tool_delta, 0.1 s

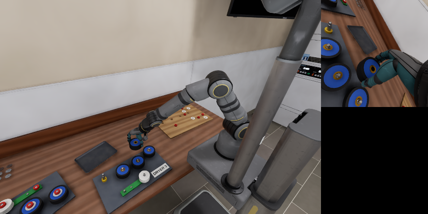R -119 598 608, 0 100 1, -91 0 41, 65, tips 13 1 105, 18 79 106, 3 79 106. Base. Camera 1540, 1 51 86, 100 -3 0

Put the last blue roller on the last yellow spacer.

R568523493500500490485t501514501i500489501m500495500 B500500500
